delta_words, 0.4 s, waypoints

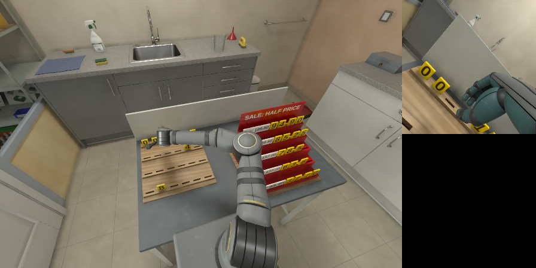R -196 619 571, -7 97 23, -29 -24 93, 16, tips 13 25 104, 18 53 105, 3 54 105. Base. Head -17 46. Camera 732, 0 72 70, 100 0 0

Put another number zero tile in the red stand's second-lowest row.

R left 125 down 39 away 37 tipaway 1 cw 1 tipleft 1 open 1t500500500i500501500m500500500 B500500500 E500500
